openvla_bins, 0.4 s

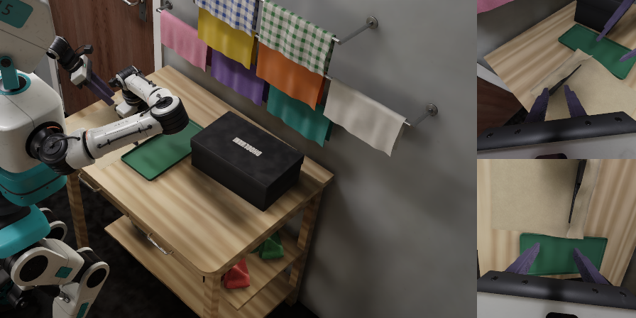R -309 -88 2073, 8 60 79, 70 -60 39, 87. L -454 -217 2194, 56 58 59, 12 65 -75, 40. Base. Camera 1480, 7 -71 -70

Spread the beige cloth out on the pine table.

139 137 120 112 117 138 211 131 124 128 81 113 100 93 128 128 128
